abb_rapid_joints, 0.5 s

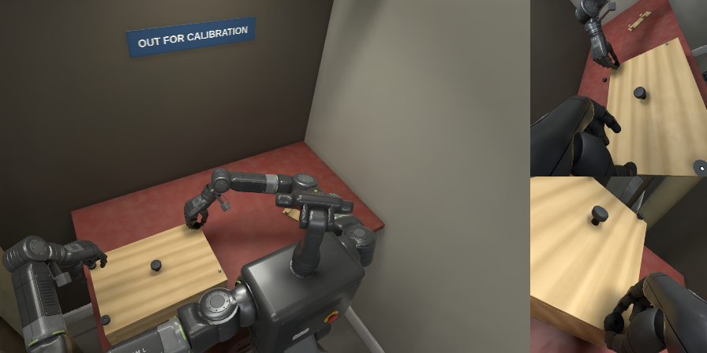R joints 78 9 -77 78 87 -62 -21, 470 120 961, 0 0 -100, 9 100 0, 11, tips 14 28 124, 16 64 125, 7 45 70, -10 43 61, -21 41 56. L joints 82 93 -63 91 124 -91 -61, 337 479 1102, 0 0 -100, -41 91 0, 28, tips 15 -17 124, 15 -77 126, 7 -43 74, -10 -40 66, -22 -39 60. Torso joints 318. Base. Camera -318 369 2026, 59 -41 -69, -49 -87 9
T_ROB_R: MoveAbsJ [77.6,9.1,-77.2,77.9,86.6,-62.2,-21.0], vmax, fine, tool0;
T_ROB_R: g_MoveTo 11.4;
T_ROB_R: Set_thumb [14.1,27.8,124.2];
T_ROB_R: Set_index [15.9,63.7,125.1];
T_ROB_R: Set_middle [6.5,44.5,69.6];
T_ROB_R: Set_ring [-9.7,42.5,61.3];
T_ROB_R: Set_little [-21.4,40.5,55.6];
T_ROB_L: MoveAbsJ [82.1,92.8,-63.0,91.4,124.3,-91.2,-61.1], vmax, fine, tool0;
T_ROB_L: g_MoveTo 27.9;
T_ROB_L: Set_thumb [15.4,-17.1,124.3];
T_ROB_L: Set_index [14.6,-76.8,125.5];
T_ROB_L: Set_middle [6.5,-43.3,74.0];
T_ROB_L: Set_ring [-9.6,-40.2,65.7];
T_ROB_L: Set_little [-21.7,-38.8,59.7];
Set_torso [318.3];
Set_base [0.0,0.0,0.0];

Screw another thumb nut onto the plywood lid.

T_ROB_R: MoveAbsJ [77.6,9.1,-77.2,78.0,86.5,-62.2,-20.8], vmax, fine, tool0;
T_ROB_R: g_MoveTo 16.2;
T_ROB_R: Set_thumb [5.8,25.6,124.3];
T_ROB_R: Set_index [25.1,66.0,125.2];
T_ROB_R: Set_little [-20.8,40.6,54.8];
T_ROB_L: g_MoveTo 28.0;
T_ROB_L: Set_thumb [15.7,-17.4,124.5];
T_ROB_L: Set_index [14.6,-76.6,125.6];
T_ROB_L: Set_middle [6.5,-43.2,73.7];
T_ROB_L: Set_ring [-9.7,-40.3,65.8];
T_ROB_L: Set_little [-21.5,-38.8,59.7];
Set_base [-0.1,0.1,0.0];
